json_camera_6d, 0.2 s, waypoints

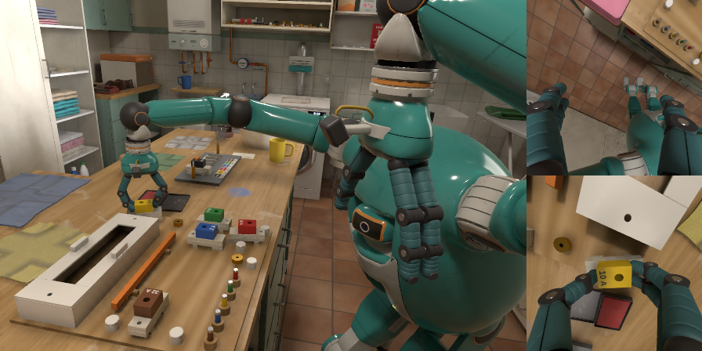R -318 75 925, -4 93 37, -96 6 -26, 39, tips 0 -28 145, 12 28 146, -12 28 146. L 127 59 396, -5 93 37, -30 -36 88, 126, tips 0 75 145, 12 -74 147, -12 -74 147. Base. Camera 485, 5 -93 -36
{"right": {"position": [-0.318, 0.075, 0.925], "rotation": [0.263, 0.364, -0.894, -0.964, 0.061, -0.259], "gripper": 0.039, "thumb": [0.000, -0.028, 0.145], "index": [0.012, 0.028, 0.146], "middle": [-0.012, 0.028, 0.146]}, "left": {"position": [0.127, 0.059, 0.396], "rotation": [-0.952, 0.067, -0.299, -0.302, -0.362, 0.882], "gripper": 0.126, "thumb": [0.000, 0.075, 0.145], "index": [0.012, -0.074, 0.147], "middle": [-0.012, -0.074, 0.147]}, "base": [0.000, 0.000, 0.000]}

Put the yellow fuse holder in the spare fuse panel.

{"right": {"position": [-0.314, 0.024, 0.915], "rotation": [0.263, 0.364, -0.894, -0.964, 0.059, -0.259], "gripper": 0.024, "thumb": [0.000, -0.005, 0.137], "index": [0.012, 0.009, 0.141], "middle": [-0.012, 0.010, 0.141]}, "left": {"position": [0.128, 0.059, 0.396], "rotation": [-0.952, 0.068, -0.298, -0.302, -0.363, 0.882], "gripper": 0.126, "thumb": [0.000, 0.075, 0.145], "index": [0.012, -0.074, 0.147], "middle": [-0.012, -0.074, 0.147]}, "base": [0.000, 0.000, 0.000]}
